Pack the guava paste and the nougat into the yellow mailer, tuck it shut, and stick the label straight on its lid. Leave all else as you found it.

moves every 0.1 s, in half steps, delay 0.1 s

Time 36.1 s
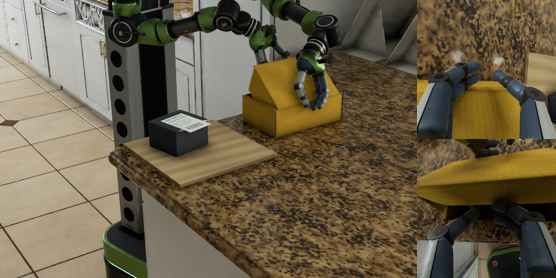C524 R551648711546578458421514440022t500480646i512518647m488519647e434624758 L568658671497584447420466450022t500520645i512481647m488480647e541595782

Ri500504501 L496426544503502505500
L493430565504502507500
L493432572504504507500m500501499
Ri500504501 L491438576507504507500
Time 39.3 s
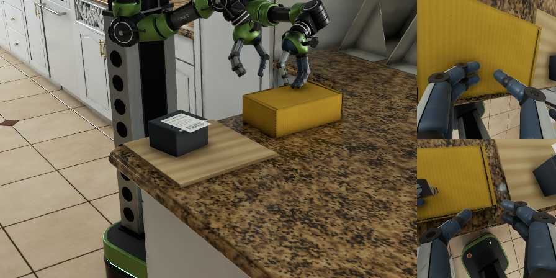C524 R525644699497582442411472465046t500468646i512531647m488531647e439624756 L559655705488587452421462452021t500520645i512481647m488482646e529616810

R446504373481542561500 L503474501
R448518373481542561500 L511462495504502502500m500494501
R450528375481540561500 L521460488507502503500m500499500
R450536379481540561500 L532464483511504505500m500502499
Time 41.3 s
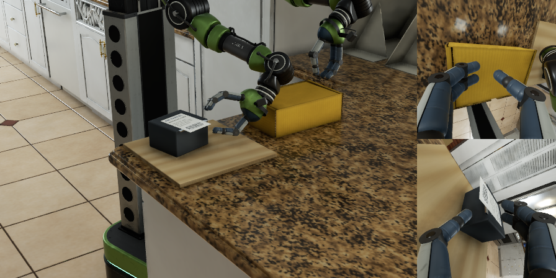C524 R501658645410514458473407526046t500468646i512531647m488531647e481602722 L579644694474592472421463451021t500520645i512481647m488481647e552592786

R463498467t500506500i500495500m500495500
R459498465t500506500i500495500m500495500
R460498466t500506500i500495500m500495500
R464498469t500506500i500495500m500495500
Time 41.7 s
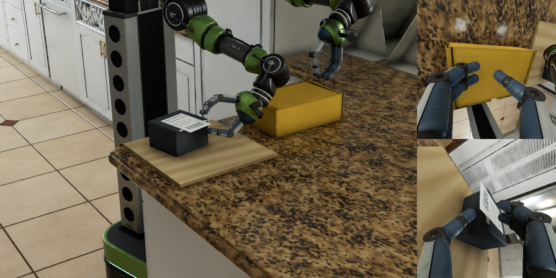C524 R496658640410514458473407526032t500475646i512525647m488525647e478603720 L579644694474592472421463451021t500520645i512481647m488481647e552592786

R471498474t500506500i500495500m500495500 L499498503
R477498480t500506500i500495500m500495500
R484498487t500506500i500495500m500495500
R488498493t500506500i500495500m500495500
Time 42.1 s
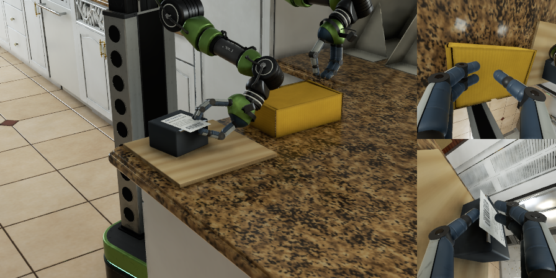C524 R491658635410514458473407526019t500483646i512519647m488519647e477603718 L579644694474592472421463451021t500520645i512481647m488481647e552591786

R493496497t500506500i500495500m500495500
Rt500506500i500495500m500495500
Rt500506500i500494500m500495500
Rt500506500i500494500m500495500
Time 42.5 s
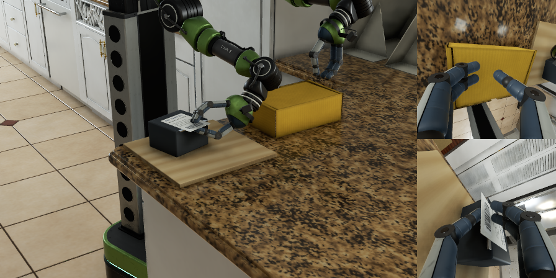C524 R490658634410514458473407526006t500490646i512513647m488513647e476603718 L579644694474592472421463451021t500520645i512481647m488481647e552592786

Ri500494500m500495500
Ri500494500m500499500
R497498502t500503499i500498499m500497499
Rt500507496i500496497m500494497
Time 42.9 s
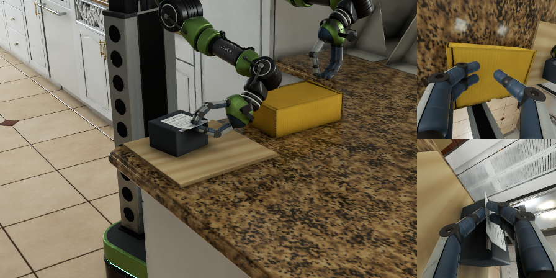C524 R491658634410514458473407526000t500493646i512508648m488511648e476603718 L579644694474592472421463451021t500520645i512481647m488481647e552591786

Rt500511494i500493496m500491496
Rt500511494m500490496
Rt500510495m500491496
R497498502
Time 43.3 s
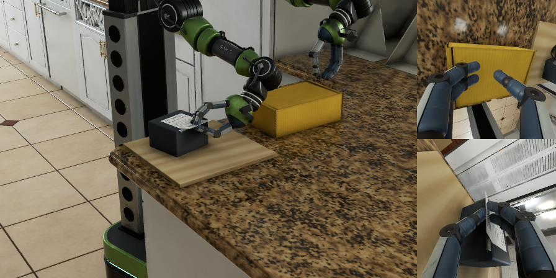C524 R490658634410514458473407526000t500495645i512508646m488510647e476603718 L579644694474592472421463451021t500520645i512481647m488481647e552591786

hold
hold
hold
R498496504
R498494504
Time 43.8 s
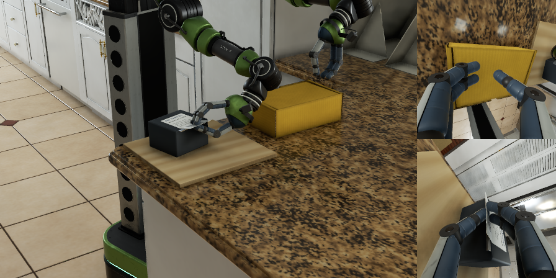C524 R490658634410514458473407526000t500495645i512507646m488510646e476603718 L579644694474592472421463451021t500520645i512481647m488481647e552591786

hold
R497490502
R498486504
R494474506
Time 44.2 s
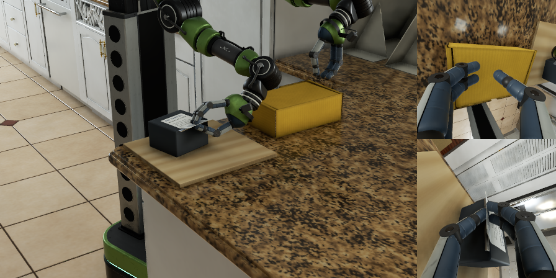C524 R490657634410514458473407526000t500495645i512508646m488509646e476604719 L579644694474592472421463451021t500520645i512481647m488481647e552592786

R491464511
R484452516
R478440522
R473430528t500507497m500494498
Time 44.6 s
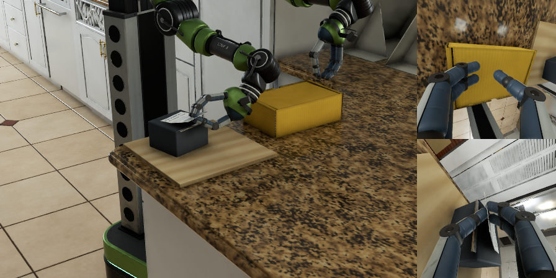C524 R488651636410515458473407526000t500495645i512508646m488509646e472608722 L579644694474592472421463451021t500520645i512481647m488481647e552592786

R468424531498500501500t500508496m500493497
R467424534t500509496i500492496
R470426535498496501500
R495446542503478501500
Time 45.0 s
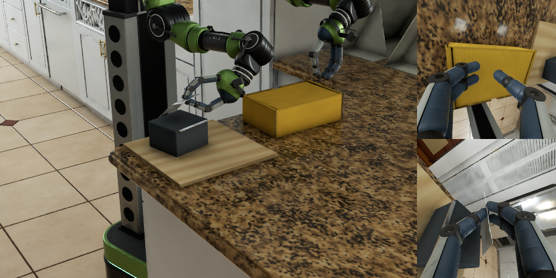C524 R484639641411515457472408526000t500496645i512508646m488509646e465613729 L579644694474592472421463451021t500520645i512481647m488481647e552591786

R522468550504454499500
R542486556506436498500
R552492559505428497500
R555494560505424497500
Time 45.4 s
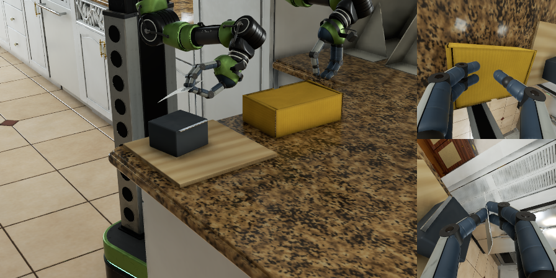C524 R489636648427518434465407514000t500496645i512508646m488509646e456619741 L579644694474592472421463451021t500520645i512481647m488481647e552591786

R556496559505424497500
R556496559505424497500
R555496557505424497500
R555496557507422496500
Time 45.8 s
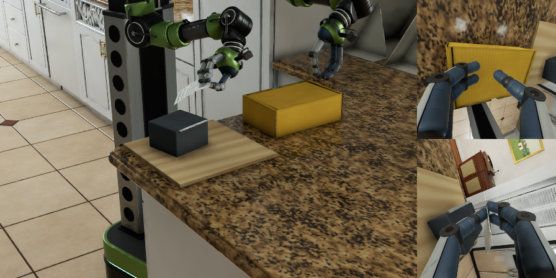C524 R499636656460521411461408495000t500496645i512508646m488509646e443623752 L579644694474592472421463451021t500520645i512481647m488481647e552591786

R552496556507422496500
R553496558506422494500
R553496558504422495500
R555496557504422495500
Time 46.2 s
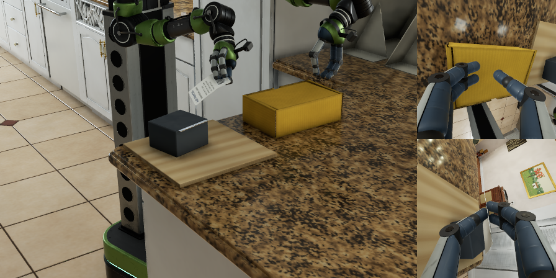C524 R509635665500526403465409476000t500496645i512508646m488509646e431624760 L579644694474592472421463451021t500520645i512481647m488481647e552591786

R554498555504422495500
R556498554504424495500
R556498554504424495500
R556498554503424493500
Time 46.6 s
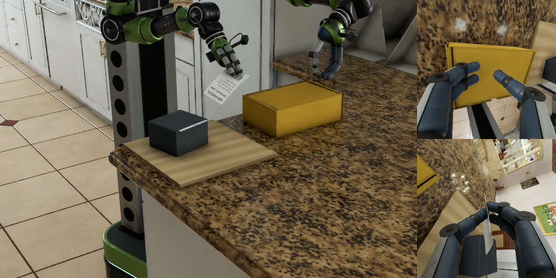C524 R519636673540528413477411461000t500496645i512508646m488509646e424624765 L579644694474592472421463451021t500520645i512481647m488481647e552591786

R554498555503424493500
R554498555503424493500
R556496554502424492500
R558498555502422492500t500507497i500493497m500494498
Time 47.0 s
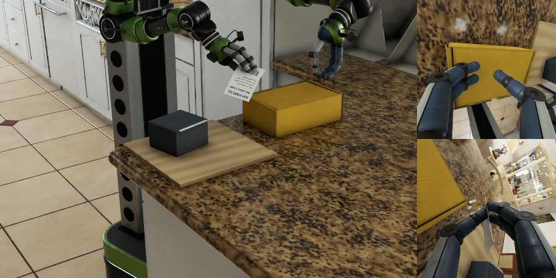C524 R528636682572527436492412453000t500496645i512508646m488509646e424623767 L579644694474592472421463451021t500520645i512481647m488481647e552591786

R560500554502422492500m500493498
R562502552502422492500t500508496i500492496m500492497
R564502549503422491500
R567504546503422491500
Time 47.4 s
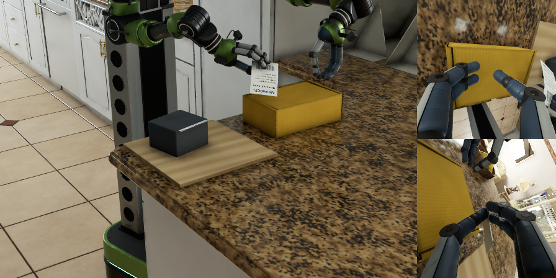C524 R539636691593524472508413452000t500495645i512508646m488509646e431624761 L579644694474592472421463451021t500520645i512481647m488481647e552591786

R572504543503422491500i500492497
R572504536503428491500
R566502530503438493500
R547500519501456494500t500507497i500493497m500494497
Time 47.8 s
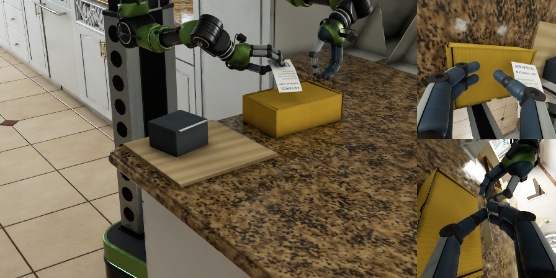C524 R550637698598520510522413456000t500495645i512508646m488509646e442623748 L579644694474592472421463451021t500520645i512481647m488481647e552591786

Rt500505498i500494498m500495498
hold
R502498506
hold
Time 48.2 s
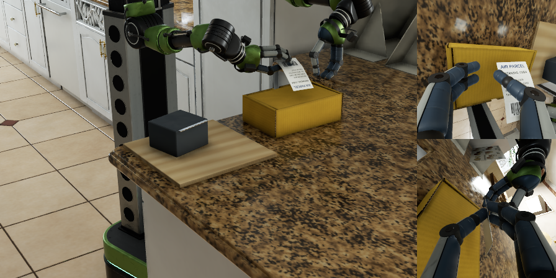C524 R553637699596518521526413458000t500495645i512508646m488509646e446622744 L579644694474592472421463451021t500520645i512481647m488481647e552591786

hold
hold
hold
R500500500
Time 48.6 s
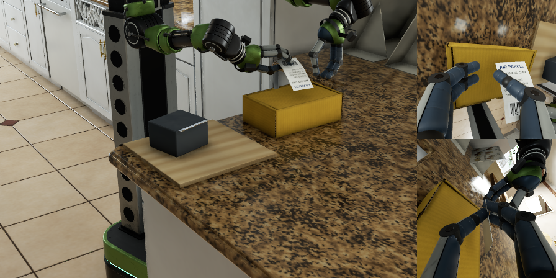C524 R554637699596518521526413458000t500495645i512508646m488509646e447622744 L579644694474592472421463451021t500520645i512481647m488481647e552591786

R500502500
hold
hold
hold
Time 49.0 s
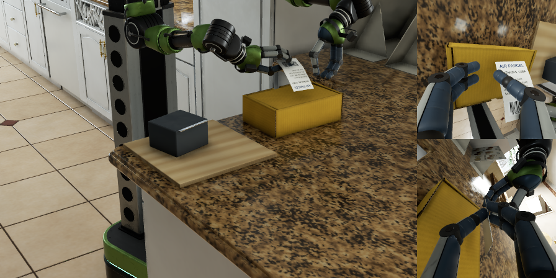C524 R554638699596518521526413458000t500495645i512508646m488509646e447622744 L579644694474592472421463451021t500520645i512481647m488481647e552591786

R506522501506504491500 L484502494501502502500
R508542502510508486500 L468504485
R506550501514508488500 L451508477504502502500
R499542503515506497500 L441508472504502502500
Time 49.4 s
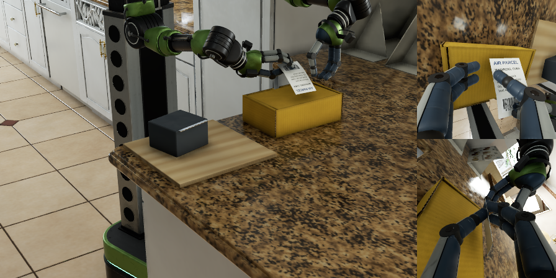C524 R555643699597513519520413454000t500495645i512508646m488509646e446622745 L575644692473592473421462452021t500520645i512481647m488481647e551591784

R496530505521504505500 L444508475505502504500
R496522508523502513500 L451506477504502502500
R496518508528502517500 L460506484504502502500
R496516508529500519500 L464506486
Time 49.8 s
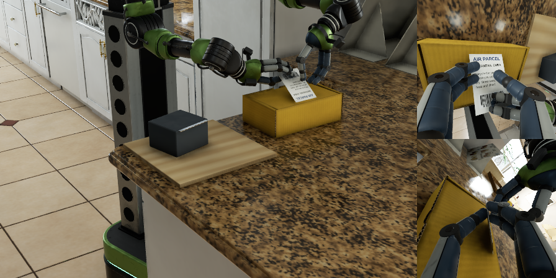C524 R555647699597515519523421444000t500495645i512508646m488509646e447622744 L567646688471593476421463452021t500520645i512481647m488481647e548590781

R496516508529500519500 L468508488
R496514508528500517500 L472512490
R496512508527500518500 L473518492
R497512507527498518500 L475520495501500502500
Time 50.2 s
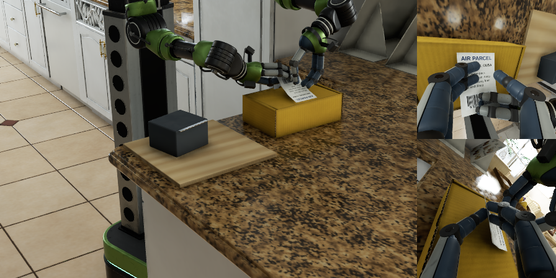C524 R554650700595521522530433432000t500495645i512508646m488509646e449621741 L563648686471593476421463452021t500520645i512481647m488481647e546590780

R497514507531498520500 L479528497
R497518507533500521500 L484534498
R498514504527500515500 L490528499
L494516502
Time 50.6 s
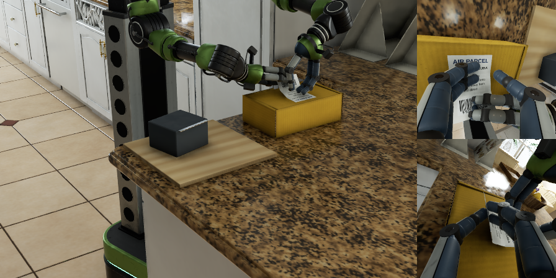C524 R554653701593527526537449422000t500495645i512508646m488509646e451620738 L560653685470593477421462451021t500520645i512481647m488481647e546589779

hold
hold
hold
hold
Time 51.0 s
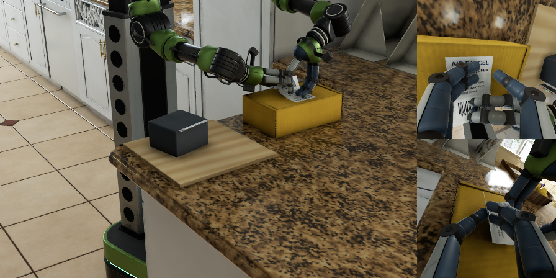C524 R554653701592528527537452421000t500495645i512508646m488509646e452620737 L560654685470593477421462451021t500520645i512481647m488481647e545589779

hold
hold
R498498504 L499498506
hold
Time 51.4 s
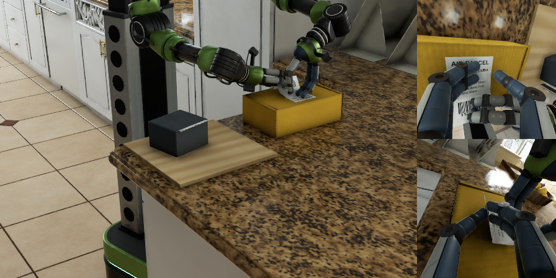C524 R554653701592528527537452421000t500495645i512508646m488509646e452620737 L560654685470593477421462451021t500520645i512481647m488481647e545589779

hold
hold
R498496501t500504499i500495498m500496499 L501506502
R500498500t500501499i500498499m500499499 L504512499
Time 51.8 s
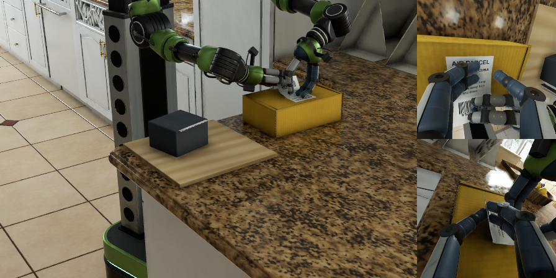C524 R553653701592528527537452421000t500495645i512507646m488510647e452620737 L560654685470593477421462451021t500520645i512481647m488481647e546589779

R502500496t500499500i500501500m500501500 L504514499
R504504495t500498500i500502500m500502500 L503512501
Rt500497500i500504500m500503500 L499512503i500498501
R502504496498500501500t500495500i500505500m500505500 Li500496501m500496501
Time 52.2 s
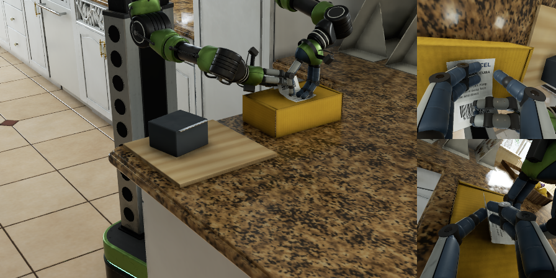C524 R554653701592527527537452421000t500493645i512509646m488512647e452619736 L561656685470593477421462451018t500520645i512485645m488485645e547586777

R502500499494498499500t500485500i500510500m500510500 Lm500495502
R500498500489496498500t500484500i500508500m500506500 Li500494502m500493502
R499496503487492499500t500486500 Li500493503m500492503
R499496506488492501500t500490500 Li500492503
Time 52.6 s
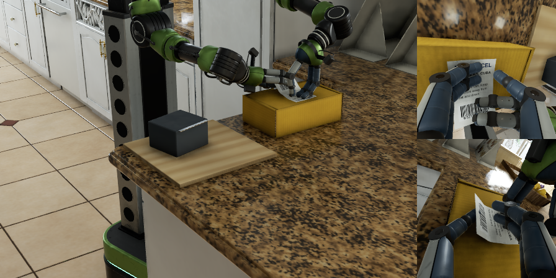C524 R554653700592528527538448424023t500479645i512518646m488519647e453619736 L561656685470593477421463451018t500520645i512485645m488485645e547586777

R498498508495492503500 Li500491503m500491503
R496500512500492507500t500495501 Li500490503m500490503
R495502513506492508500t500496501 Lm500489504
R495502513506492508500t500497502 Li500489503m500489504
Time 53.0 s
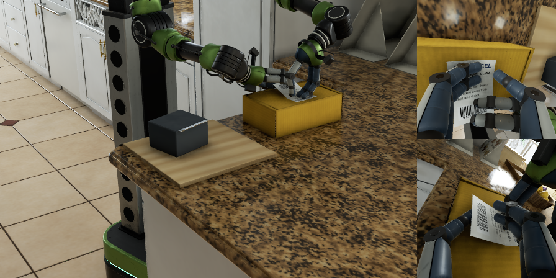C524 R554654701590531530543448426024t500478644i512519646m488519647e454619735 L561656685470593477421463451018t500520645i512484645m488484645e547586777

R495502513508494509500t500497502 Li500488504m500488505
R495502513510496508500 Li500488504m500488504
Rt500503500 Li500488504m500487504
L499512506i500488504
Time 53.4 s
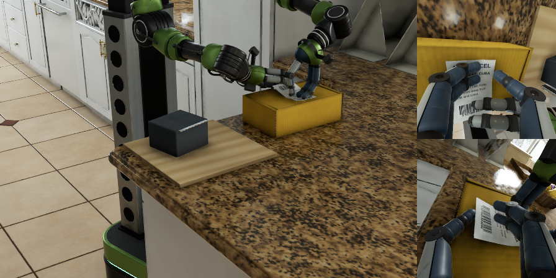C524 R553654703588533534547453425026t500476646i512519646m488519647e455618734 L561655685470593477421462452020t500520645i512483646m488483646e547586776

Rt500504499 Lm500487504
R500500500 Li500487504
Lm500486504
Rt500501500
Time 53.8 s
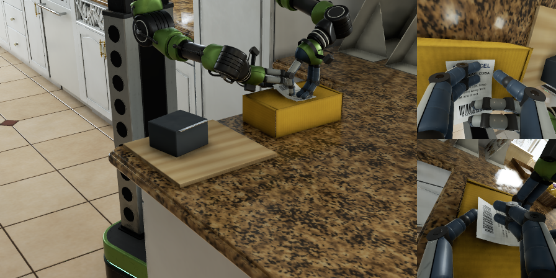C524 R553654703588533534547454425022t500479645i512519646m488519647e455618734 L561655684470593477421462451020t500520645i512483646m488483646e547585776

Li500486504m500485504
Li500486503
R503500501
Li500485503m500484503
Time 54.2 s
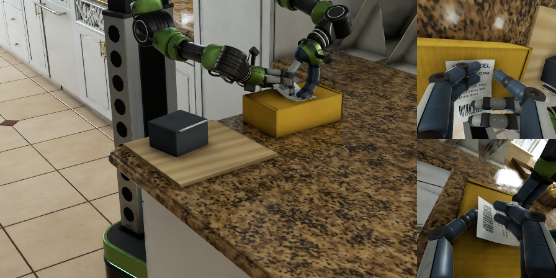C524 R553654702588533534547454425022t500480645i512519646m488519647e455618734 L561655684470593477421462451020t500520645i512482646m488483646e547585776

R503500501
Lm500484504
Li500485503m500484504
Lm500483504
hold
Li500485504
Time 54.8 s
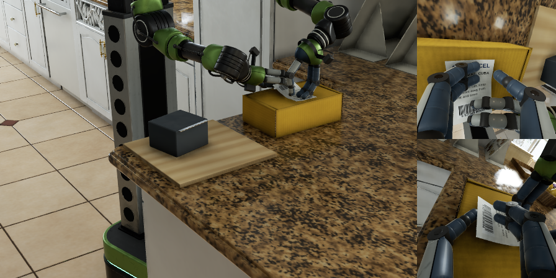C524 R553654702588533534547454425022t500480645i512519646m488519647e455618734 L560655684470593477421462452021t500520645i512482646m488482646e547585776

R497500507 L496512508t500506501i500477503m500476503
R489498519 L491508508i500476503m500474503
R475494531 L484506516501500497500t500505500i500476502m500474502
R459488540 L480510528504500495500i500478502m500475502
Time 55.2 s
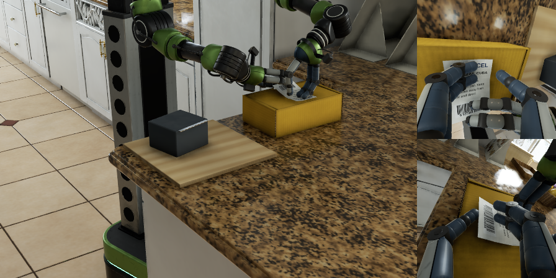C524 R551654704588533534547454425022t500480645i512519646m488519647e453619736 L559654684471593476421463452033t500525646i512475647m488475647e546587777

R440480533499502498500 L475514541506500491500
R424472520498506497500 L469516550509500489500
R408466499496512493500 L465520555511500488500i500488501m500486501
R396460478492520488500 L461520557511500488500i500492501m500489502
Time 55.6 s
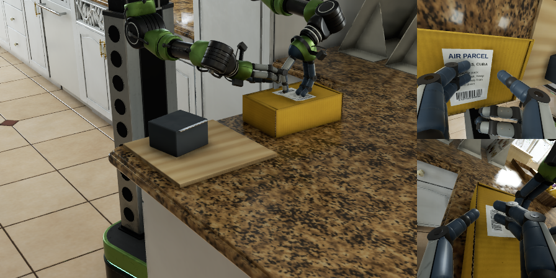C524 R541651707589533531544452424022t500480645i512519646m488519647e445622744 L556654689477595480419470451043t500526645i512465647m488466647e540597784

R391456463489526483500 L462522554511500488500i500495501m500492502
R387454453486530483500 L464522553511500488500i500498501m500495502
R390454451484530484500 L469520547510498486500i500501501m500497502
R396456449484530484500 L475520541510498486500i500503501m500498502
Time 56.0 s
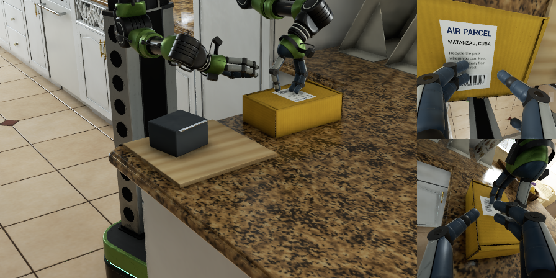C524 R523644700595526516528444422022t500480645i512519646m488519647e435624754 L552655696486598485416480449043t500526645i512465648m488466647e534605790

R417462459487526487500 L487520535512498485500i500504501m500499502
R447476475 L502518532513500484500i500504500m500500501
R475488488495508496500 L513518527513500484500i500504500m500499501
L521516524512500485500i500503500m500498501
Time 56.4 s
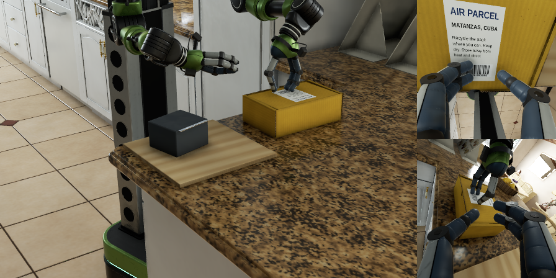C524 R513639695598522504517439423022t500480645i512519646m488519647e433624760 L551656701495599491415491448036t500526645i512473647m488474647e531607792

L524512515509498489500i500502500m500497502
L524510500
L526508485502500496500m500493502
L530508470501500497500i500497501m500491502
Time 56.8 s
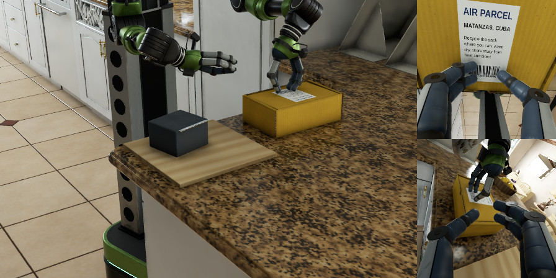C524 R512639694598521503516438423022t500480645i512519646m488519647e432624760 L554657701500600495415498447031t500526645i512477646m488478646e531606791

L531508460i500496501
L534508453m500491502
L533508452
L533508452i500497501
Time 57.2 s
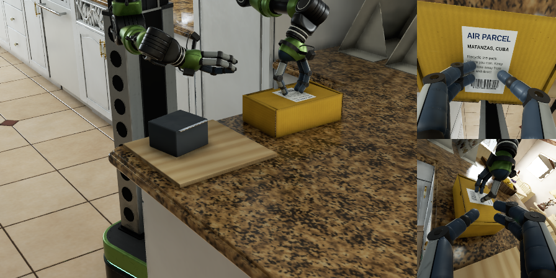C524 R512639694598521503516438423022t500480645i512519646m488519647e433624760 L559656694501600496415499447034t500526645i512475647m488474646e535599783

L532510454
L528510459m500496502
L520510469499500498500
L511510481503500493500m500497502
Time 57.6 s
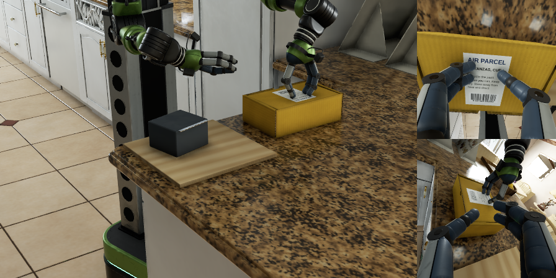C524 R512639694598521503516438423022t500480645i512519646m488519647e433624760 L564656688502600497415500447035t500526645i512475647m488473647e540589775

L502510496503502491500
L492510513m500498502
L486510529t500501501
L477512544502500499500i500501499m500500501
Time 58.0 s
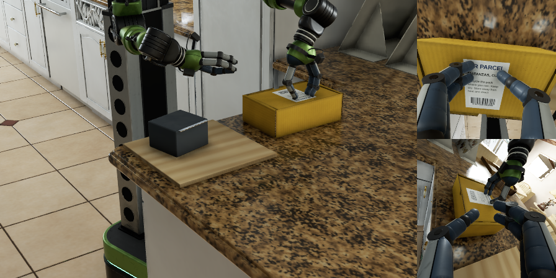C524 R513639694598521503516438423022t500480645i512519646m488519647e433624760 L563656687506600498415504448035t500525645i512473648m488472648e538590775

L469512554i500502499
L465512559t500502501m500501500
L465512559m500501500
L465512559t500503501m500502499
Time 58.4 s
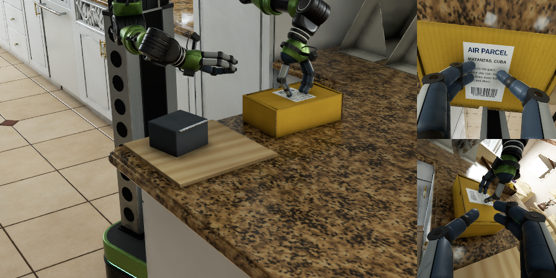C524 R513639694598521503516438423022t500480645i512519646m488519647e432624760 L559656694506600498415504447034t500525645i512474647m488473648e534599783

L469510554
L471510551m500502499
L476510540t500503501
hold
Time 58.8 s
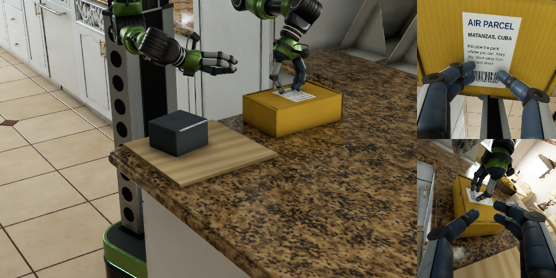C524 R513639694598521503516438423022t500480645i512519646m488519647e432624760 L555657701506600498415503447034t500525645i512474647m488475647e530606790

Lt500503501
L495508511
hold
hold
Lt500504502
